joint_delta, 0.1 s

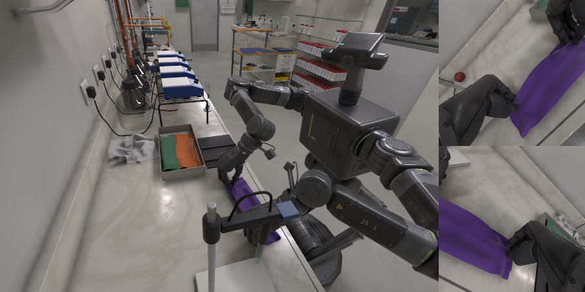R joints 109 10 -94 101 -115 84 -91, 487 62 17, -3 -1 -100, 100 6 -3, 0, tips 15 37 125, 21 52 126, 4 50 126, -13 49 122, -28 51 109. L joints 94 70 -77 121 71 -71 40, 476 268 17, -2 0 -100, -97 22 2, 0, tips 15 -36 126, 22 -49 125, 4 -50 126, -13 -47 122, -28 -49 109. Torso joints 208. Base. Camera 675 561 547, -23 -79 -57, -96 26 2

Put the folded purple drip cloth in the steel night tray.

R502500501498502501497509t500498499i500507500m501509499r500508500l500507500 L497501498501497502501500t502483494i499508497m501506497r500500500l500500500 B500500500
